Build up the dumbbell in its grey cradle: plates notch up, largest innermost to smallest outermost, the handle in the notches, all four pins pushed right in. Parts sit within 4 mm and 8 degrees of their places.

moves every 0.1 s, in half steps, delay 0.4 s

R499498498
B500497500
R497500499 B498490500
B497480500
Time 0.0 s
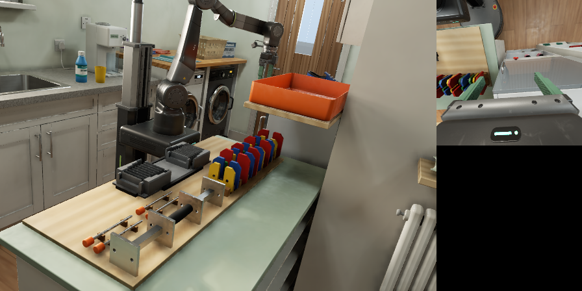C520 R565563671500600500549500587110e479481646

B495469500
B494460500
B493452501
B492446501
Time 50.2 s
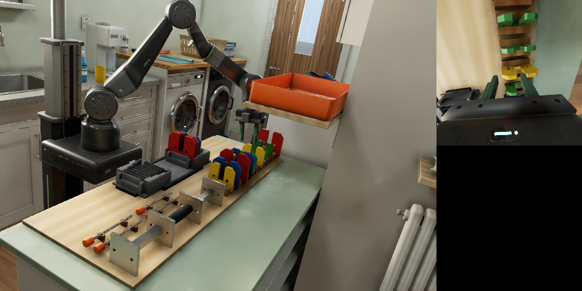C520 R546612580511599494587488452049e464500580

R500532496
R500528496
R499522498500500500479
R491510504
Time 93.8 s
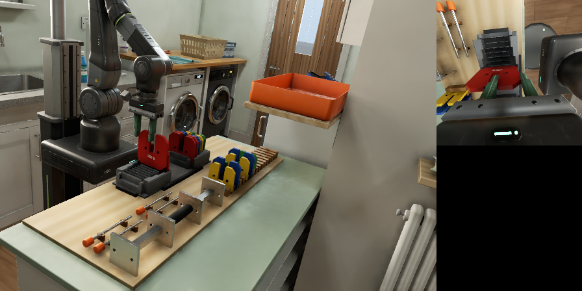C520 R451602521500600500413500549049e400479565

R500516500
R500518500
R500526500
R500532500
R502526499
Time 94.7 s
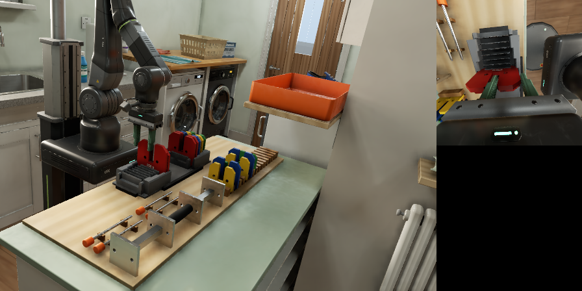C520 R451612521500600500413500549049e411479560

hold
hold
hold
R500482500
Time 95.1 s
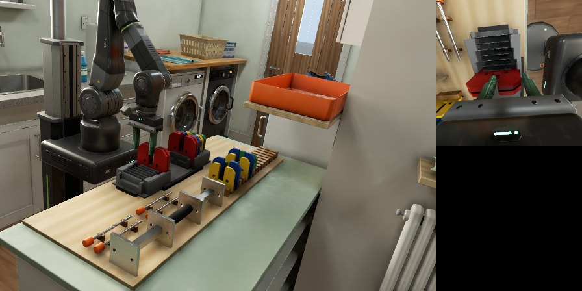C520 R451613521500600500413500549057e413479559

R499466498
R504458500
R515458505500500500497
R538474516497500499497
R563490525
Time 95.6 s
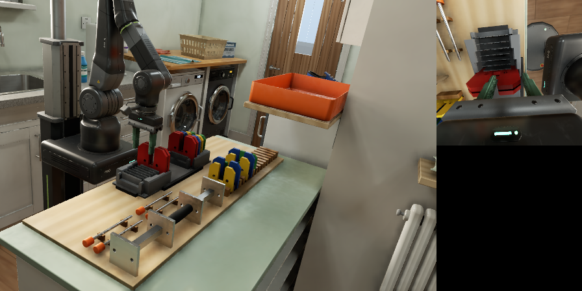C520 R451611521500600500413500549057e408479561

R583498533499500498500
R595500537500500496500
R598500540500500494500
R599500542498500494500
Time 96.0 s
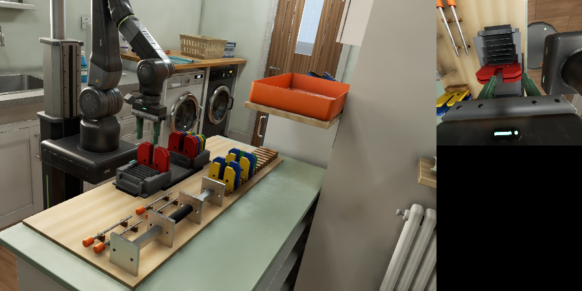C520 R459604524500600499413501549054e406479562

R601500541498500494500
R601500541498500494500
R599500542498500494500
R599500542498500494500
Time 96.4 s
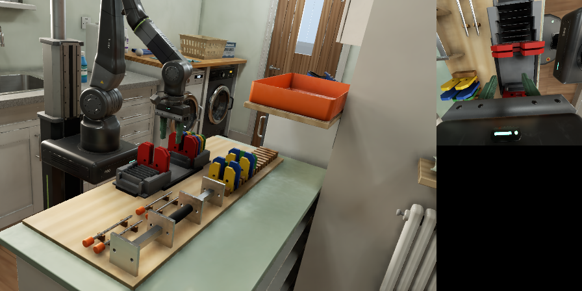C520 R478603531503600498413504549054e418480561

R600500539500500494500
R598500540500500494500
R596502538
R588504535499500496500
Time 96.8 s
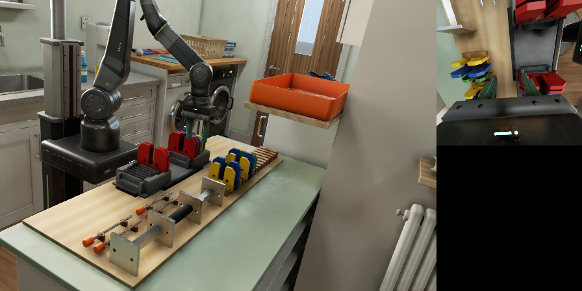C520 R500603540506600495413508549054e433483563

R566508528
R543510518
R520516507
R504520500
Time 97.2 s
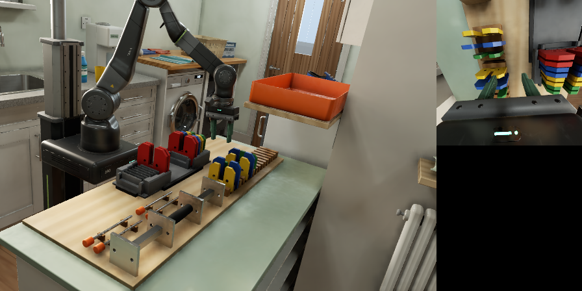C520 R522604549509599494414510549054e447489566

R497516499
R497510499
R497504499499500498500
hold
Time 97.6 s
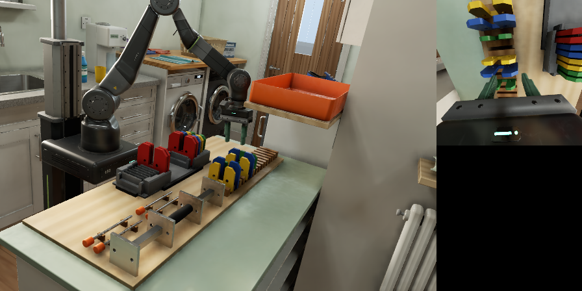C520 R530607552510599494414511549054e453492567

hold
hold
hold
hold
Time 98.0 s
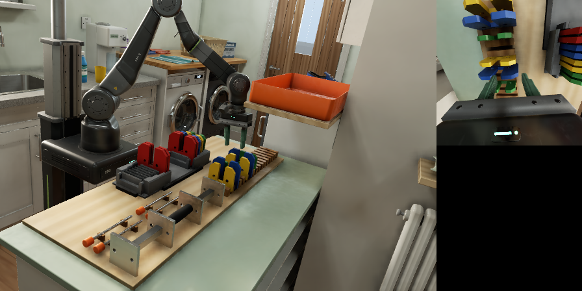C520 R530610552510599494414512549054e454492567

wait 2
R495508498
R496520495502498499500
R499532496
R501536497
R499532498
R497522499500500500480
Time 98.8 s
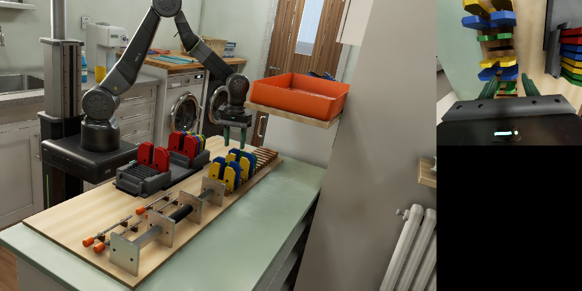C520 R530612552511599494414512549054e455493567

R489510504
R482500509
R485496506
hold
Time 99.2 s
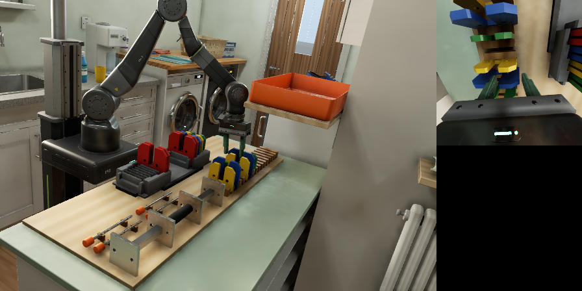C520 R530619551510599495413512549054e460496567

hold
hold
hold
hold
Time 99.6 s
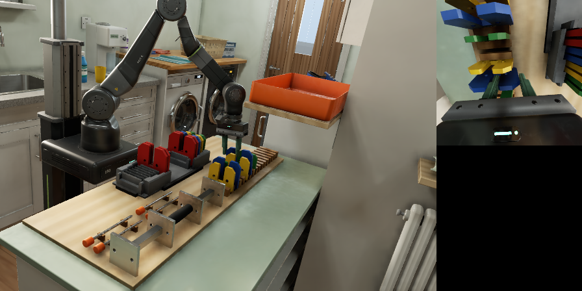C520 R528619553511599495413512549043e458495568

R491484504
R482464509
R477430513
R471404513499500498500
R466392513500500500500
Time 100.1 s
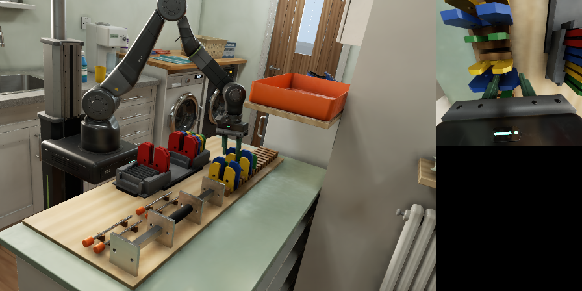C520 R528619553509599495413511549043e458494568

R463392510
R452402497502500499500
R435418480503500501500
R419444462
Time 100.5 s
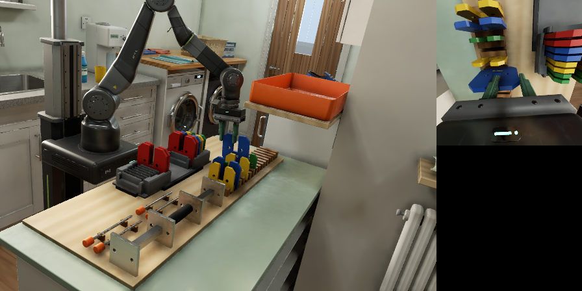C520 R522601556508600495413510549043e443487568

R410466449500500500500
R405482442501500502500
R406492437501500502500
R408496437501500502500
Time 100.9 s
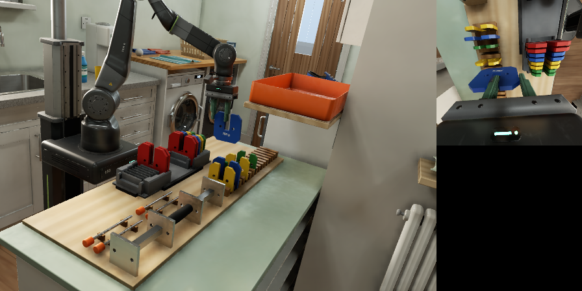C520 R508584553507600497413508549043e424481565

R408496437501500502500
R408494439499500503500
R406494439499500503500
R408496439501500502500
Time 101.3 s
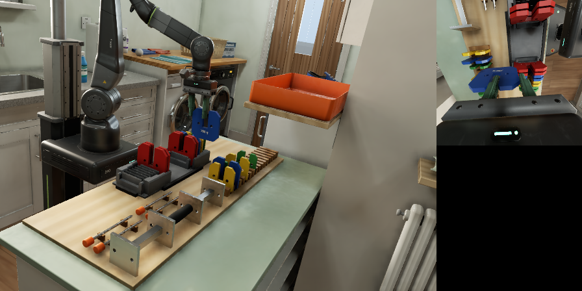C520 R488583539505600498413505549043e407479563

R408496439501500502500
R412500442501500502500
R420506447
R441524463498500501500
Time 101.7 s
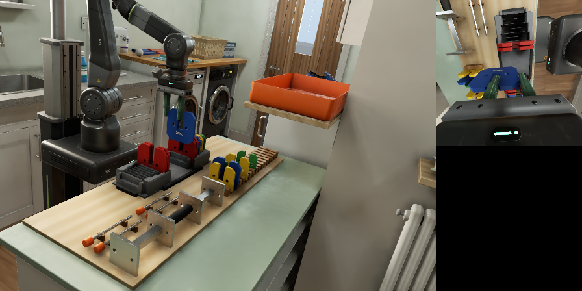C520 R467583526502600499413503549043e395479566

R463546482499500503500
R488566502
R505576513
R508562514
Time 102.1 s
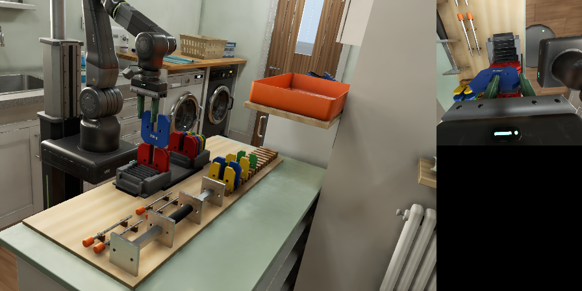C520 R450586515501600500413501549043e392479570

R504538511
R502516506
hold
hold
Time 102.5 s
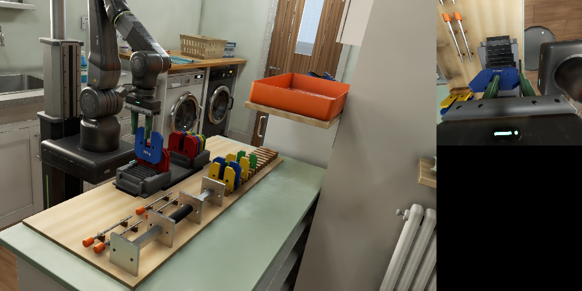C520 R449602517499600500413499549043e402479564

hold
hold
R501496502
R503496501
R503496501
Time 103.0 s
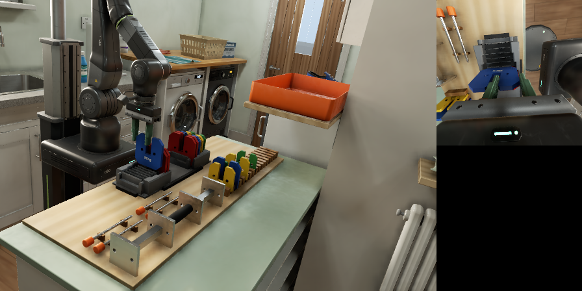C520 R449604517500600500413500549043e404479563

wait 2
R501504502499500496500
R501510502
R499516503
R501520502
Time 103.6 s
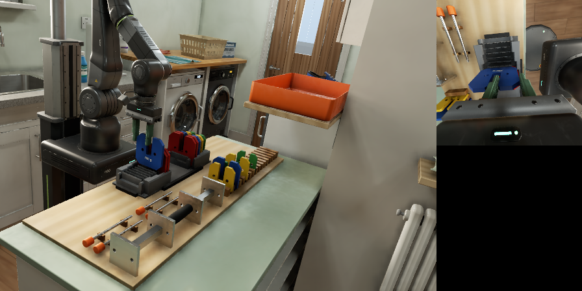C520 R450604518500600500413500549043e404479562

R500526500
R500530500
R500526500
R500522500500500500510
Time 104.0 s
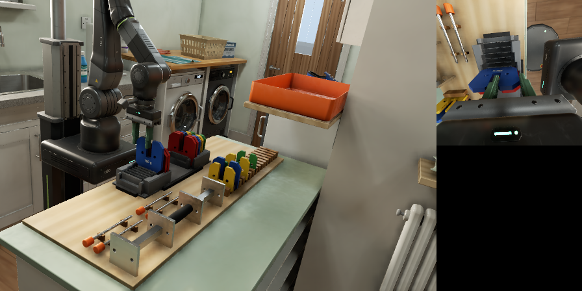C520 R450609518501600500413501549043e408479560

R500510500500500500508
hold
hold
hold
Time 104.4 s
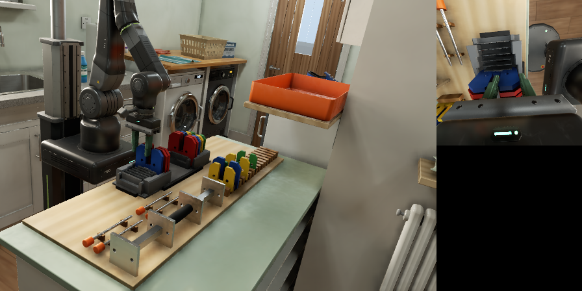C520 R450615518500600500413500549043e416480556

R499500503
hold
hold
hold
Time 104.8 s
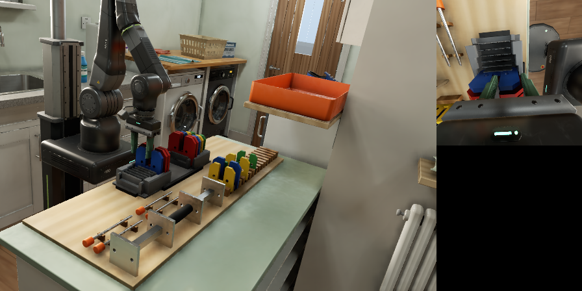C520 R450615518500600500413500549051e416480556

R499482498
R499464498
R504450500
R516444503499500498504
R541456506
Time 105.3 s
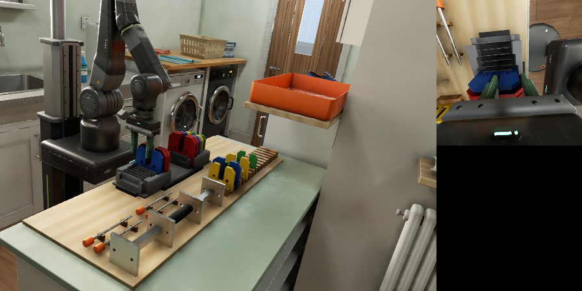C520 R450615518500600500413500549051e414480557

R564476512499500498500
R586492519499500498500
R598498521499500496500
R602500521498500494500
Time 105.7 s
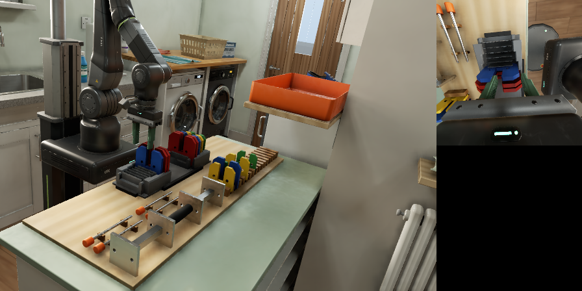C520 R453604518501600499413502549051e406479562

R603500523498500494500
R603500523498500494500
R602500521498500494500
R601502519498500494500
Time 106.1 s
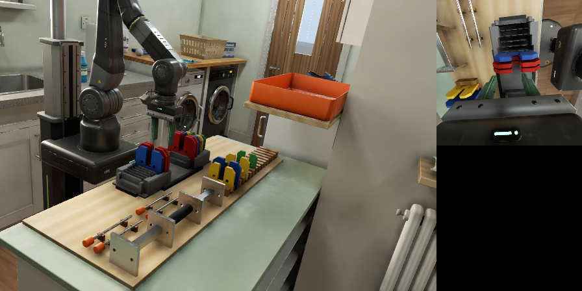C520 R472602522503600498413504549055e416480559

R600506516498500494500
R586512508
R570518497499500496500
R545522489
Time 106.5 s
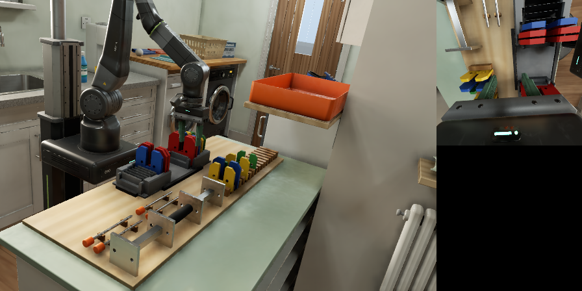C520 R495602527506600496413507549055e431483558

R527524487
R514518491
R503510497
hold
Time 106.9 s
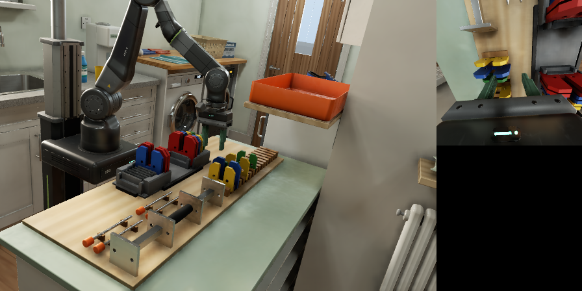C520 R513606528508600495413510549055e444487557

hold
hold
hold
hold
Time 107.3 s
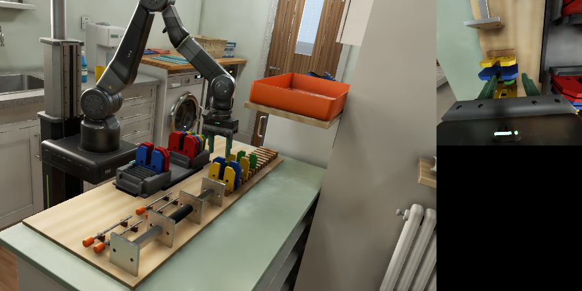C520 R516609526508600495413510549055e447489556

R496498500
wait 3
R499510498
R499522498502498499500
R499532498
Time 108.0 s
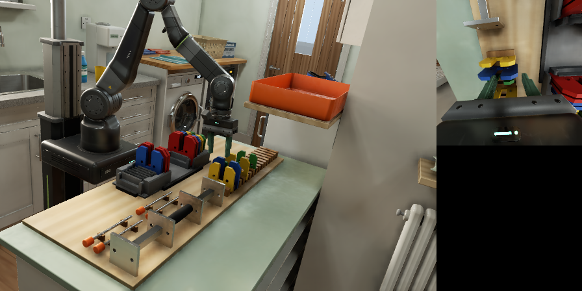C520 R515609526509599495413510549055e447489556

R501536497
R502532499
R500524500500500500479
R491512504
R484500508
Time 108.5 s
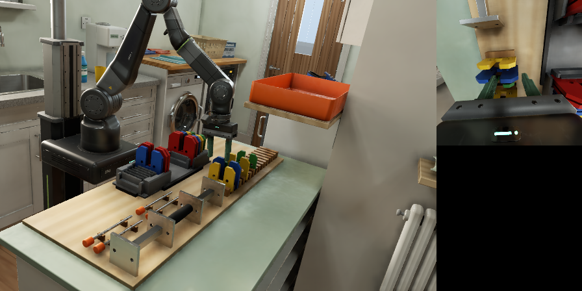C520 R516615525509600496413510548055e452491555

R486496508
hold
hold
hold
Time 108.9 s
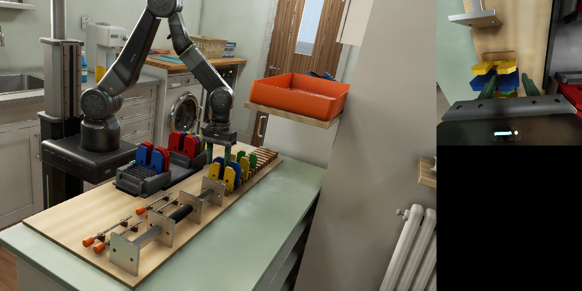C520 R515619526509600496413509548044e453492555

hold
R491484504
R482464509
R472436515
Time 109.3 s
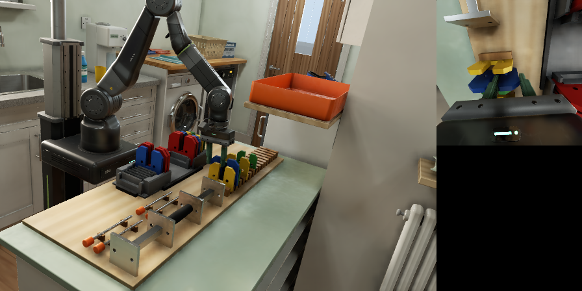C520 R514619526508600496413509548043e453492555

R461412521
R455402523500500500500
R451402523
R444410515501500502500
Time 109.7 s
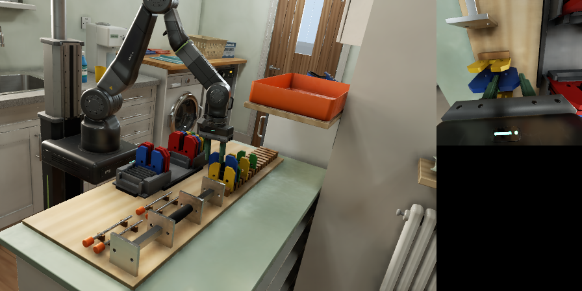C520 R511613528508600496413509548043e446488557

R431418505
R416436487503502501500
R406454472503500501500
R403474458501500502500
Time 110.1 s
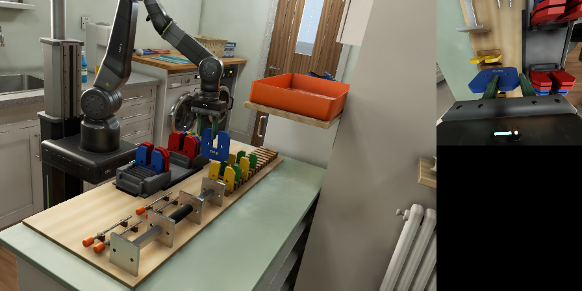C520 R500593533506600496413507548043e425481561

R404488451501500502500
R404496449501500502500
R404496449501500502500
R404496449499500503500
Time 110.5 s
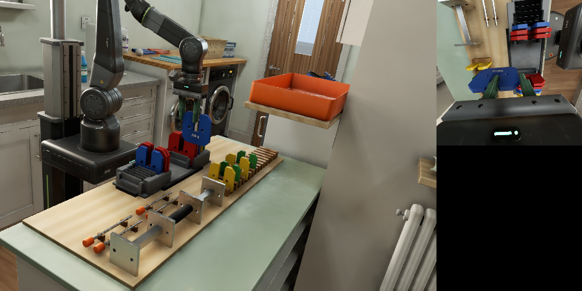C520 R480583528504600498413505549043e405479563

R409500451499500503500
R426514462501500502500
R447532478
R473556495499500503500
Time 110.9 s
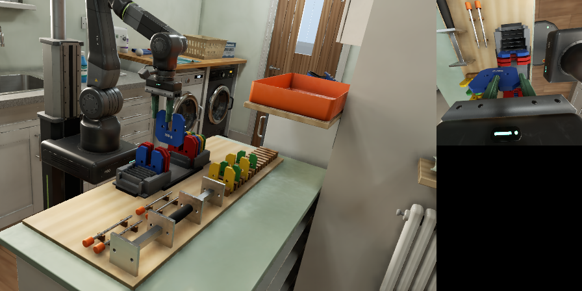C520 R459583517502600500413502549043e395479568

R493572509
R503568514
R505550513
R504530509
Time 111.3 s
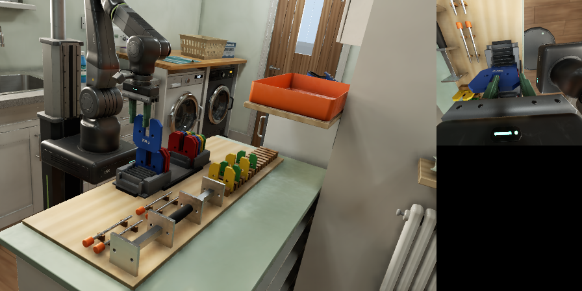C520 R446593512500600500413500549043e396479568

R502514506
hold
hold
hold
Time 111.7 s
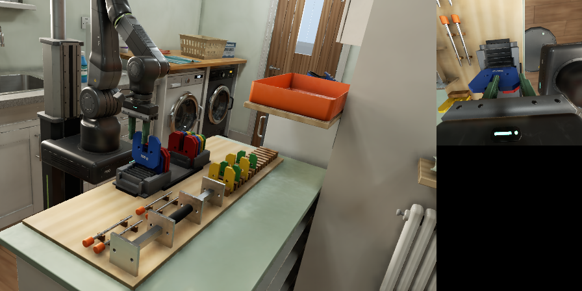C520 R447603514500600500413500549043e404479562

hold
hold
R502496499
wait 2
R501496502
hold
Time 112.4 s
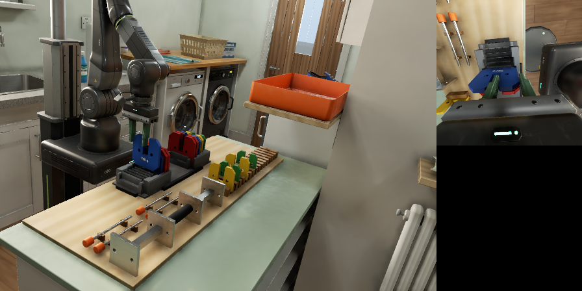C520 R448604515500600500413500549043e405479562

hold
R500502500499500496500
R501510502
R501516502501500497500
R501520502
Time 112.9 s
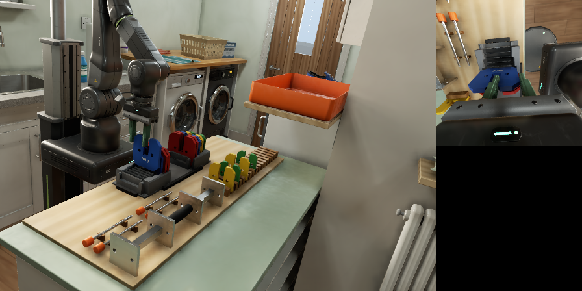C520 R448604515500600500413500549043e405479562

R500526500
R500532500
R500528500
R500524500500500500510
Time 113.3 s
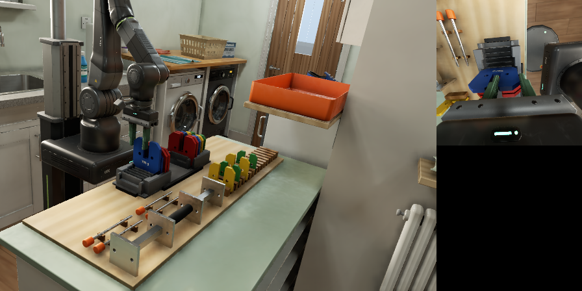C520 R448609515501600501413501549043e409479559

R501510502500500500508
hold
R498498501
hold
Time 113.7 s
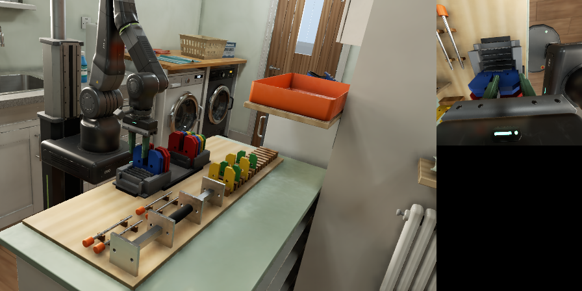C520 R448616515501600501413500549043e416480555

hold
hold
hold
hold
